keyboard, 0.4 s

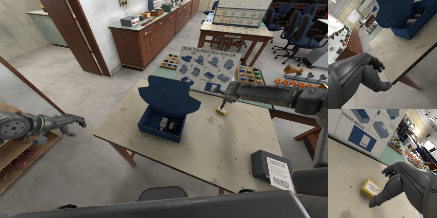R 383 509 465, 0 100 -1, 70 0 71, 77, tips 12 -6 105, 18 84 105, 3 84 106, -11 85 102, -23 84 88. L -385 439 243, 0 100 0, -44 0 -90, 36, tips 13 -15 104, 18 -64 105, 3 -64 105, -10 -65 102, -23 -66 92. Base. Head -4 50. Camera 591, 0 77 64, 100 0 0

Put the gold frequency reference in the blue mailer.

R> d1 f3 w1 L> x1
